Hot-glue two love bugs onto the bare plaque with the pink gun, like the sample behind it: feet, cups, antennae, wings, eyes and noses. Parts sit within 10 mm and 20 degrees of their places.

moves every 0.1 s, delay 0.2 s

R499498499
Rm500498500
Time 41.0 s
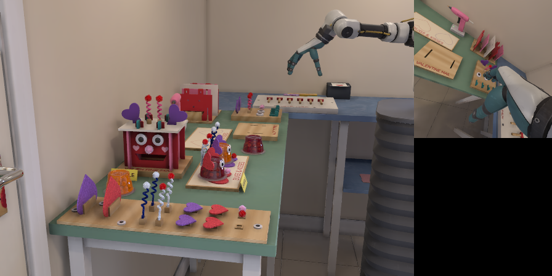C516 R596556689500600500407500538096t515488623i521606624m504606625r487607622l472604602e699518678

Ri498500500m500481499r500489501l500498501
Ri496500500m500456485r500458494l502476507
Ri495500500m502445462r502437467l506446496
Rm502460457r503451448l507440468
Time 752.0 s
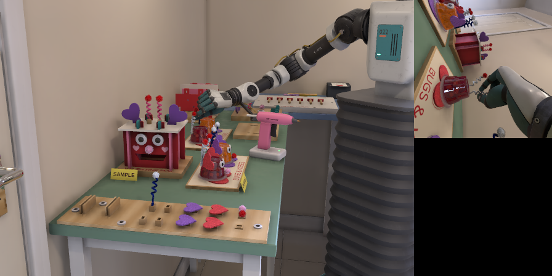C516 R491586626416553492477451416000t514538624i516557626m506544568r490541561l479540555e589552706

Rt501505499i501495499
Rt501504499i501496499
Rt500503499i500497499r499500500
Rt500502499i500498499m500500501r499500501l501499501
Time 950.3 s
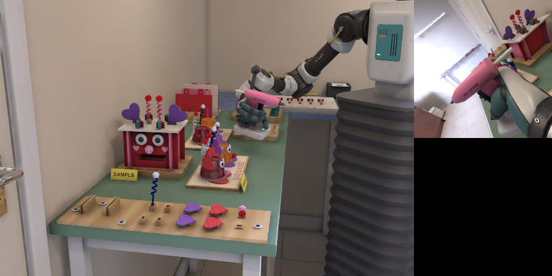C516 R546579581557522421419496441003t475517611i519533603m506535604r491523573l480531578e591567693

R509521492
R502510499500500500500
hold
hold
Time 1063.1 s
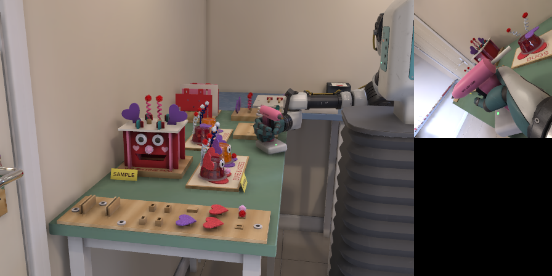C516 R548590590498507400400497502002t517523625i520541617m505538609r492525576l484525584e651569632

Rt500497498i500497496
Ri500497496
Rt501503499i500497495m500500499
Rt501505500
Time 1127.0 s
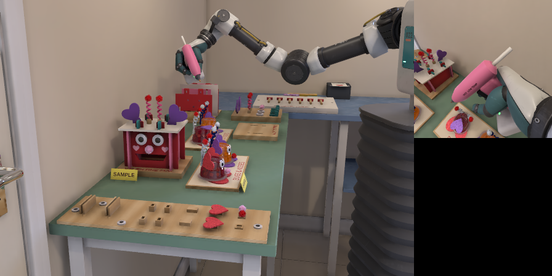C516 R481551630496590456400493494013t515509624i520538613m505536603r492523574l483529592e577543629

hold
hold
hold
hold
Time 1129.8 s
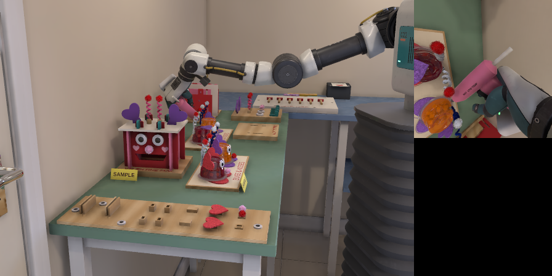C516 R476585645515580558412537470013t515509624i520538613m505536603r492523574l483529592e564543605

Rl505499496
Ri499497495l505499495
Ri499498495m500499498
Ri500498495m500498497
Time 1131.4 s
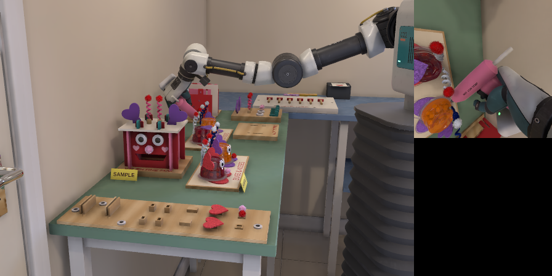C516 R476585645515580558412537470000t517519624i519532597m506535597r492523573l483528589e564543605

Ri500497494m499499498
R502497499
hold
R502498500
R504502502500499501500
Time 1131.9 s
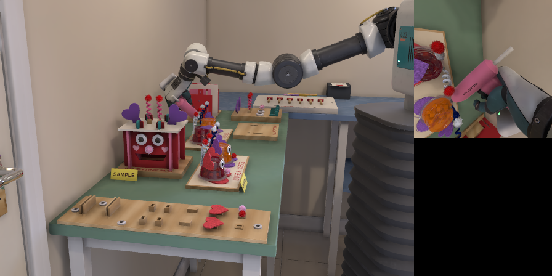C516 R476585645515580558412537470000t517519624i520532595m506535595r492523573l483528589e565544605

R505507505500498502500
R506510506
R506508506500498502500
R505504505500499501500
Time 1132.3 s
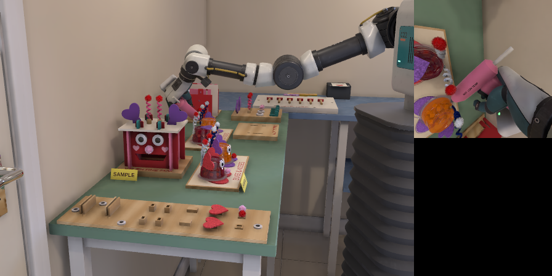C516 R477587647513580558412536469000t517519624i520532595m506535595r492523573l483528589e566547606

R505500503
R503497501
hold
hold
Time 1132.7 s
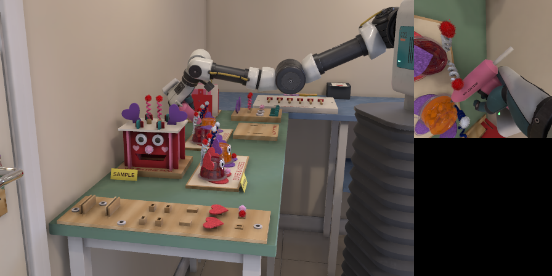C516 R478590649511581558412535468000t517519624i520532594m506535595r492523573l483528589e568549608

hold
Ri499498493m500495489
Rm500494488
Rm500495490
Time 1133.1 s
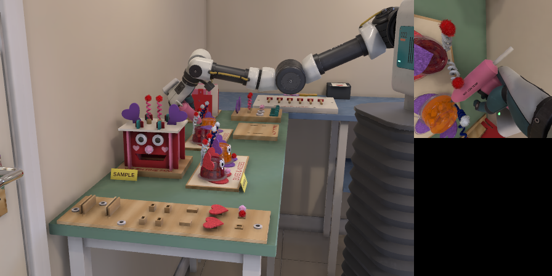C516 R478590649511581558412535468000t517519624i520532594m506534595r492523573l483528589e568549608

Rt500501500l507500496
Rt500502500i500499497m500496493l507499495
Rl507499494
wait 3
Ri500499493m500496489
hold
hold
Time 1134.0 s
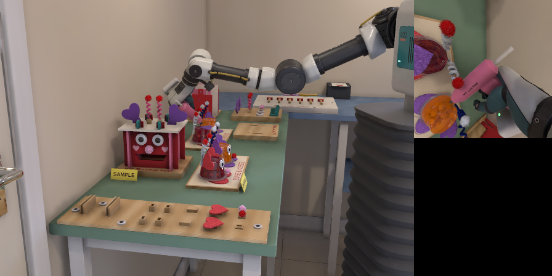C516 R478590649511581558412535468000t517519624i519531591m506533592r492522573l483528587e568549608

Rt500502500i500499496
hold
Rm500495491
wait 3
R503496498
R505493497
R505492497
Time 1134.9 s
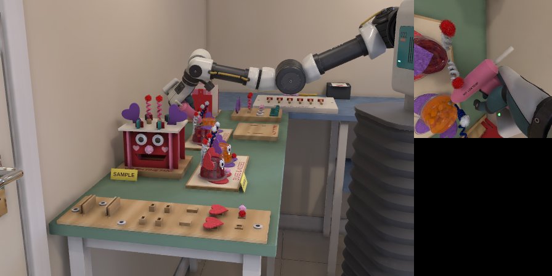C516 R478590649511581558412535468000t517520624i519532589m505533589r492522572l483527587e568549608

hold
R501495500
R499493502
R498492503
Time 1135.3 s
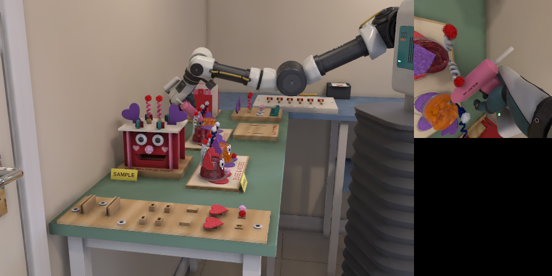C516 R479588648511581558412535468000t517520624i519532589m505533589r492522572l483527587e569550608

hold
hold
hold
Ri500501505m500503508
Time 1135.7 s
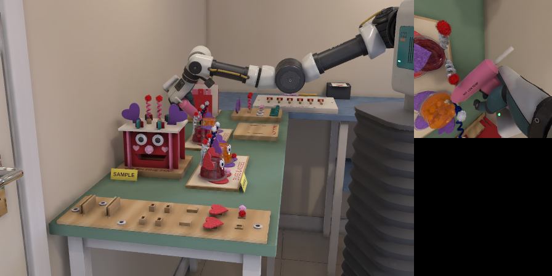C516 R478587649511581558412536468000t517520624i519532589m505533589r492522572l483527587e568548608

Ri500501506m500506511
Ri500501506m500509512
Ri500501505m500506509
Ri500500504m500499504
Ri500499503m500496501
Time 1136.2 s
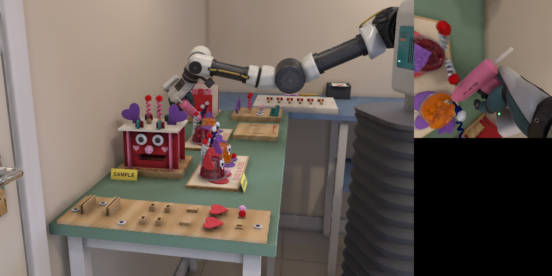C516 R478587649511581558412535468001t517520624i519533597m506538600r492523573l483528587e568548608

Ri500500502m500496498
hold
hold
Rt499500500m500499500
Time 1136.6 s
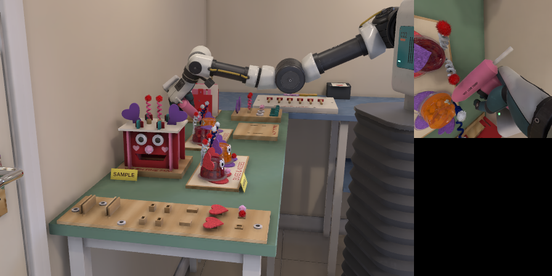C516 R478587649511581558412535468000t517521624i519533601m506537604r492523573l483528587e568548608

Rt496501500i500500499
hold
hold
R495490491t500501500
R488483484501498500500t501501500
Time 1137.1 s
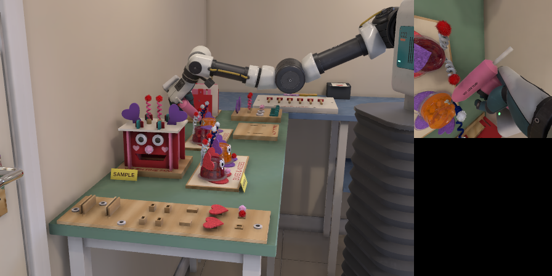C516 R478587649511581558412535468000t514521624i519534601m506536603r492523573l483528587e568548608

R479474477508487502500
R478471478518474502500
R487468483532464499500
R503467491542462493500
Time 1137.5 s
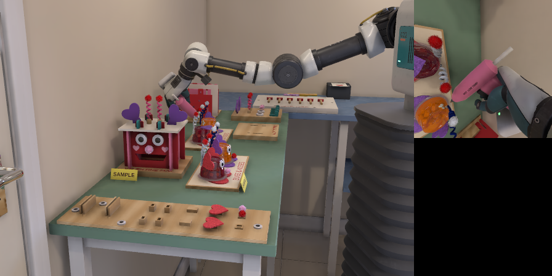C516 R474583645508579561414536465000t514521624i519534601m506536603r492523573l483528587e564543605

R523469498549464487500
R538470503552468483500
R552476508554471479500
R560481512555474477500
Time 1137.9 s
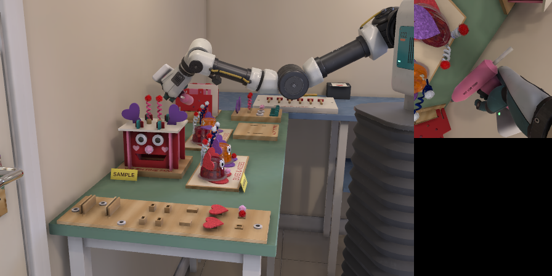C516 R471570642476542587438563453000t514521624i519534601m506536603r492523573l483528587e569554599

R567490516554476473500
R571497519553478470500
R572506522551481467500
R570512523549483466500
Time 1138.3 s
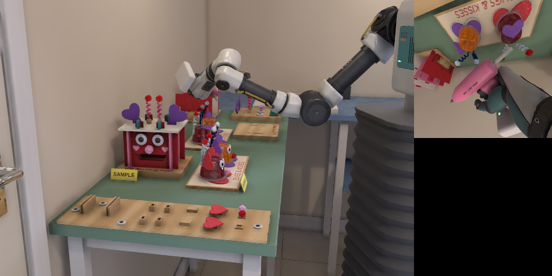C516 R494561647443486581478597502000t514521624i519534601m506536603r492523573l483528587e596580603

R566517524547486465500
R563520525545487464500
R561524527546489461500
R557526528546490461500
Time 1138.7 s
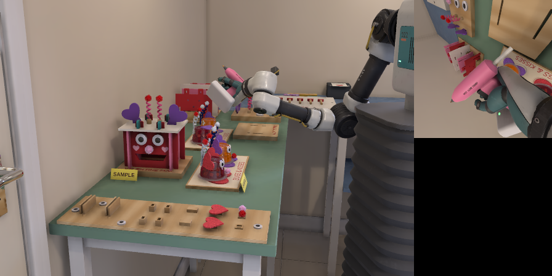C516 R516565653421473555508584553000t514521624i519534601m506536603r492523573l483528587e621587617

R547529528547492462500
R536531526547493465500
R522529519535496474500
R509523509518499487500
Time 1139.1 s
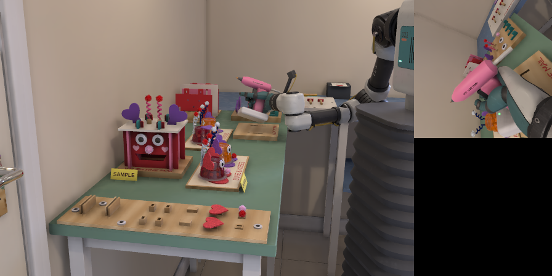C516 R537575663405492530527528592000t514521624i519534601m506536603r492523573l483528587e649575642

R501513501
hold
hold
hold
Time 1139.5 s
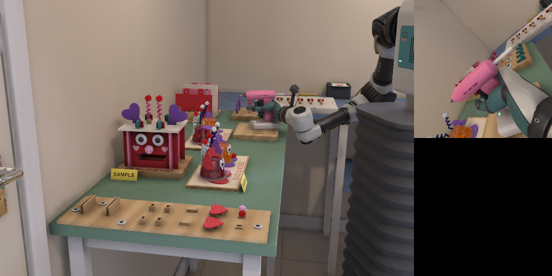C516 R542585668404504526526491596000t514521624i519534601m506536603r492523573l483528587e655570646

hold
R499501501499500500500r500500498l504499497
R499501500t500501500r500500499l501500499
Rt500498500i500501501m500501501r500501501l498501500
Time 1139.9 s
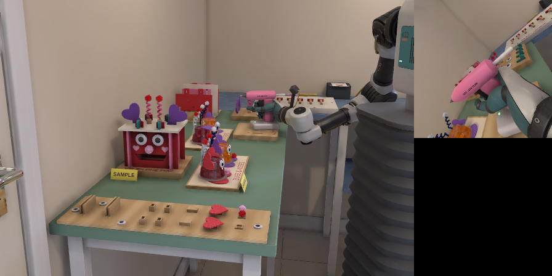C516 R542585667404505526526491596000t514521624i519534601m506536603r492523573l483528587e655570646

Rt500496500i500503501m500504501r500503501l497502501
Rt500492500i501510507m499510505r499506506l496506504
Rt501476500i502532520m499537517r496537536l492535521
R506499498t501475500i501536521m498540518r495570543l497549522
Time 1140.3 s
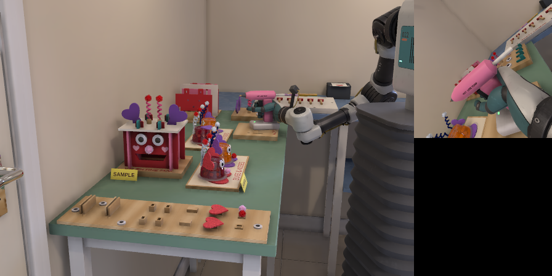C516 R542586667404505526526491596004t514518624i519536602m506538604r492524576l479529588e655570646

R524496492t500486499i501538514m500534512r496553532l496549513
R543492487t500501499i500523504m501521504r500526508l497529500
R555490484t500507499i500517501m500513502r500508501l499513497
R550490485t500505500r500507501l499507498
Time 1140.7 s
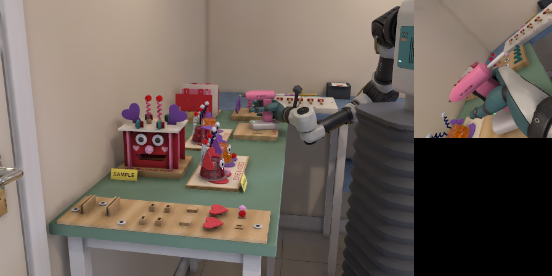C516 R548585666404505526526492596069t515495625i521579625m504581623r487585621l474583611e657569647

R531493491t500502500i500506501m500504501
Rr500503500l499506498
Ri500501500
Rr500501500
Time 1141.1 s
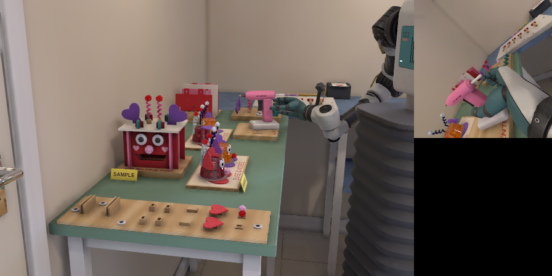C516 R564582662404505526526492596075t515502624i521592626m504592625r487592622l473592608e669558653

R499499498
Rt500499500i500502500m500498500
Rt500496500i498505500m500483495r500489499l500497501
Rt500491500i496510500m501464479r501466488l503475502
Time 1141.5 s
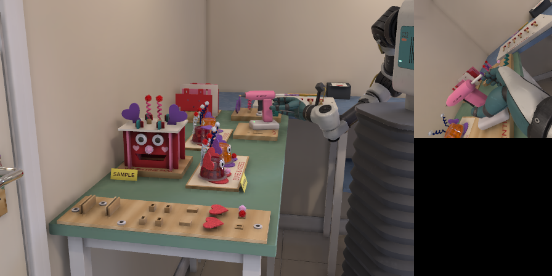C516 R564583662404505526526492596075t515501624i521592625m504592625r487593622l472594608e669558652

Rt500489499i495511498m502458458r502452465l506451486
Rt500491499i496507498m502472457r502463451l506452462
Rl503475452
hold
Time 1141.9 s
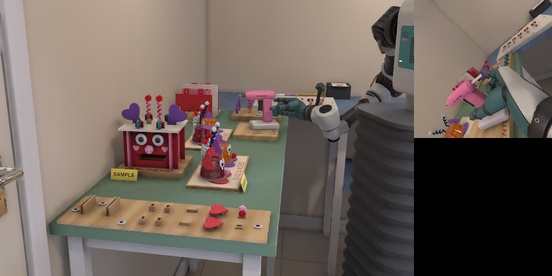C516 R564583662404505526526492596070t515491624i517602625m505548593r489548597l477552602e669558652

hold
Rm500500499r500500498l500501497
R501499496496502501500t500511501i500493501r500500496l501501498
R509499487480511507500t500516501i500488501
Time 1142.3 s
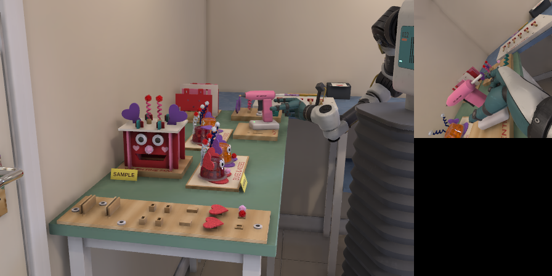C516 R564583662404505526526492596071t515488623i515604624m506544575r490540570l478539561e669558652

R515500475462521513500t500514501i500488501
R508501464449524516500t500512500i500493499
R491502457444520515500t500513500i500492499
R462504454444510513500t500513500i500491500
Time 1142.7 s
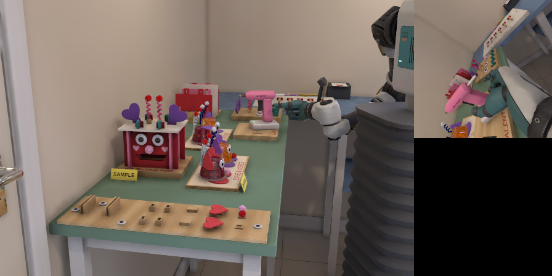C516 R568583655411507544544534583047t515505625i515590626m506544575r490540567l479539559e672573634

R438507453444501511500t500511500i500489500
R416510451447492509500t500509500i500488500
R404511448450487507500t500508500i500488500
R398512448455485507500t500508500i500488500
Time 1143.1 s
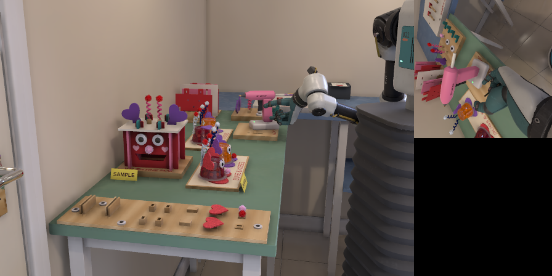C516 R553586640412523541540582541028t515518625i515579626m506544575r490540567l479539559e657586619

R398513449460485508500t500510500i500489500
R417512461471488507500t501509498i501489497m500500499r500500499
R448510479484493504500t500503500i500496500m501500500
R476506494t500508497i501490497m500500499
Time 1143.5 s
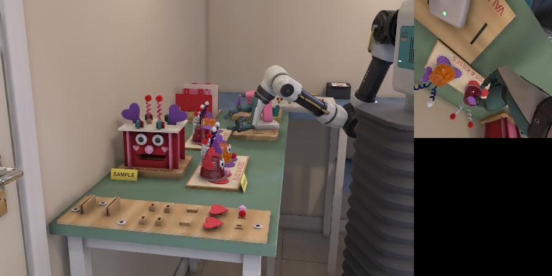C516 R514591619404528508528596495010t515529625i515564626m506544574r490540567l479539559e626587618

Rt502520493i503479492m500500497r500500497l500500498
R500500502t500503499i500497499m499500500r500501500l500499500
Rt501506499i501496499m500500498r500501498l500500498
Rt499492503i498511504m500500502r500500502l500500502
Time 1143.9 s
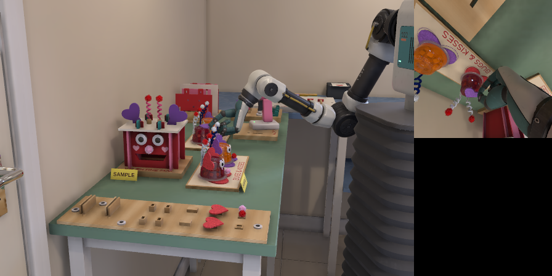C516 R504593615404527502526596487000t516540621i517551622m506544572r490540565l479539558e616586616

hold
hold
R500500500
Ri500501500
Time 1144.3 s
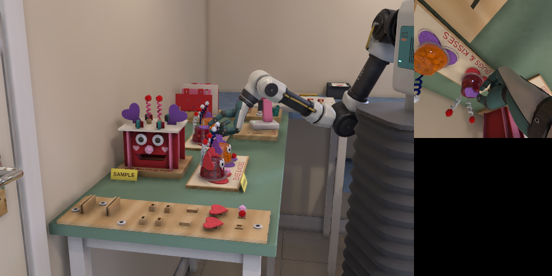C516 R505593616404527502526596487005t515533624i515561626m506544574r490540566l478539560e616586616

hold
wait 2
R509495500499500500500t500489500i499511500
R517491502497501499500t500479500i499521500
R519486505491505496500
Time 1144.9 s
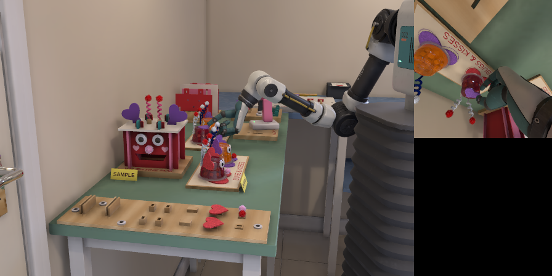C516 R504594616404527502526596488006t515532624i516562626m506544574r490540566l478539560e616586616

R513483507483510494500
R505482506476515493500
R500485502471520493500
R498488498468522494500
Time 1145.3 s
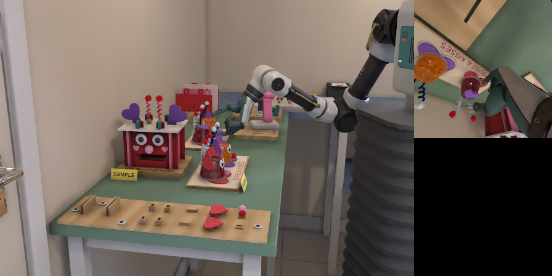C516 R510590618405531505529593475036t515512624i515582626m506544574r490540566l478539560e619583626

R498492495467523493500
R500496496467523492500
R502500497467523491500
R504503500467523491500
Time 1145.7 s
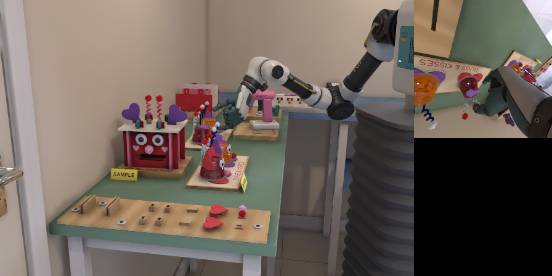C516 R510586619411544515524572435037t515511624i515582626m506544574r490540566l478539560e617575638

R503504501467522492500
R497501501468521496500
R491497499470520499500
R489494499477516501500
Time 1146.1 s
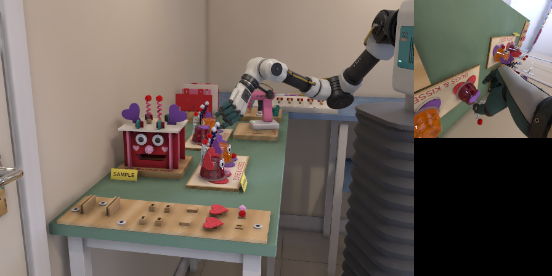C516 R511588619423561518506535407037t515511624i515583626m506544574r490540566l478539560e619567648

R491494498483511502500
R495495499491506502500
hold
hold
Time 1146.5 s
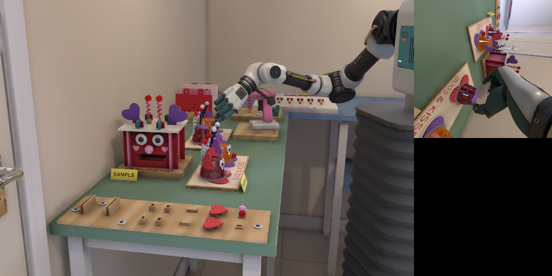C516 R507587618427567513484501401037t515511624i515583626m506544574r490540566l478539560e622564652

hold
R494505500
R488510501
R485513501
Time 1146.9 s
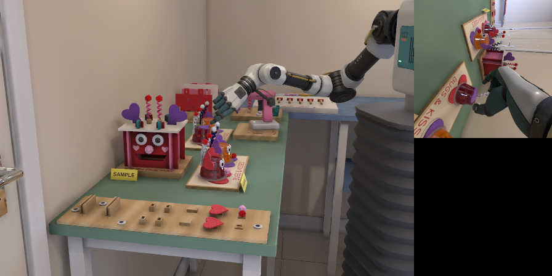C516 R507587619426566513482500402037t515511624i515583626m506544574r490540566l478539560e622564652

R487511501
R490508501
R493505501500499500500
hold
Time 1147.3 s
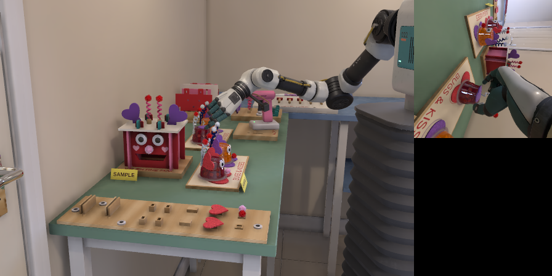C516 R502592620427567513483500402037t515511624i515583626m506544574r490540566l478539560e618568646

hold
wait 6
R501498498t500506500i500496500
R502498498
Rt500505500i500495500
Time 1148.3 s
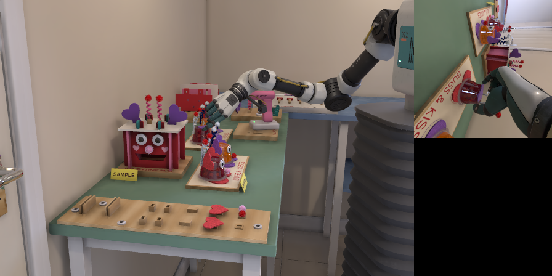C516 R500593620426567512483500401037t515511624i515583626m506544574r490540566l478539560e616569644

Rt500501500
Rt501504499i501495499m500500498r500501498l501500498
Ri501495499m500500497r500500497
Rt500504500m500500497r500500497l501500497
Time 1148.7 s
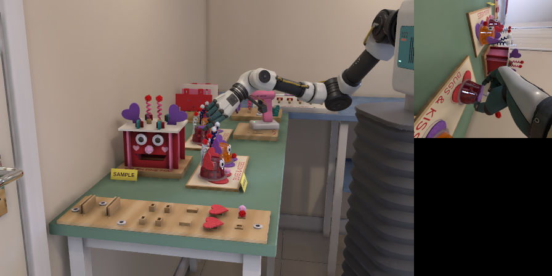C516 R501593620426567512483500401030t515516624i515578626m506544574r490540566l478539560e617569645

Rt500504500i500496500m500500497r500500497
Rm500500497l500500498
Rt500504500i500496500r500501498l500501498
Rt500505500
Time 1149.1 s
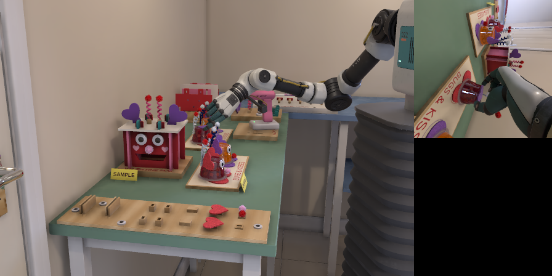C516 R501593620426567512483500401028t515517624i515576625m506544570r490540563l479539557e617569645

hold
R502498498500499500500t500503500
R503498498500497500500i500497500m500500501l500500501
R504498498500496500500t500502500i500498500r500500501l500499501
